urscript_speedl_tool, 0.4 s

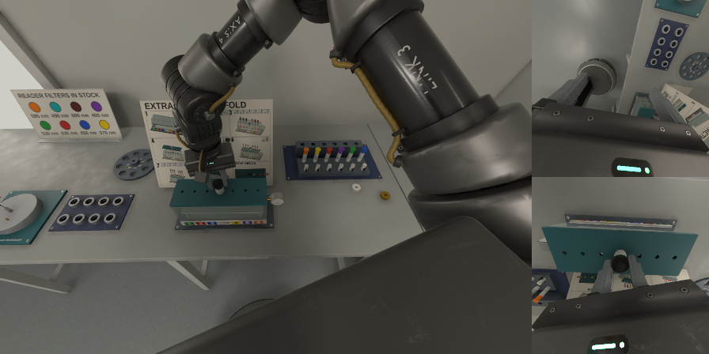R -133 454 336, 0 100 0, -96 0 -29, 28. L -525 242 118, 1 100 0, 3 0 100, 110. Base. Head -21 52. Camera 623, 0 79 62, 100 0 0

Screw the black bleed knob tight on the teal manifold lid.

speedl(in_tool([0.000, 0.000, 0.001, 0.00, 0.00, 0.64]), a=5) # right
rq_move(254) # right
speedl(in_tool([0.000, 0.000, 0.000, 0.00, 0.00, 0.00]), a=5) # left
rq_move(0) # left
set_base([0.000, 0.000, 0.000])
set_head([0.00, 0.00])
